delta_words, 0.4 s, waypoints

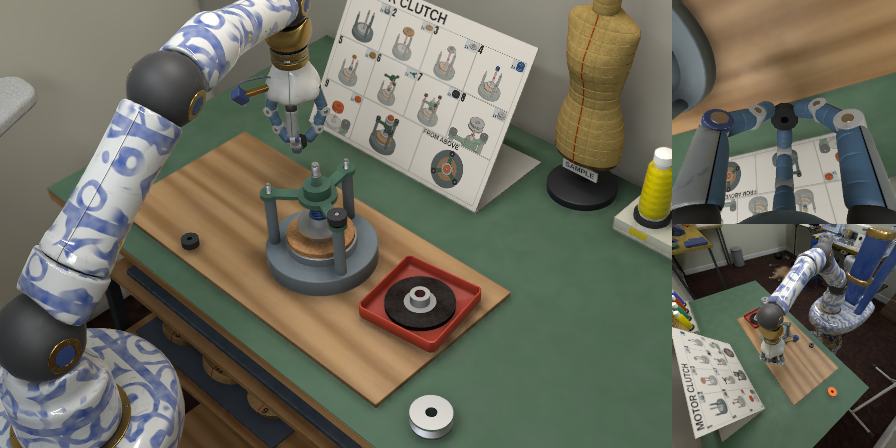R -116 971 1332, 0 100 1, 6 -1 100, 24, tips 0 -19 146, 18 10 146, -17 11 146. Base. Camera 1872, -4 66 75, 100 5 0

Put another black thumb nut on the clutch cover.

R right 18 up 91 near 29 ccw 47 close 15t500512494i485493492m515490492 B500500500
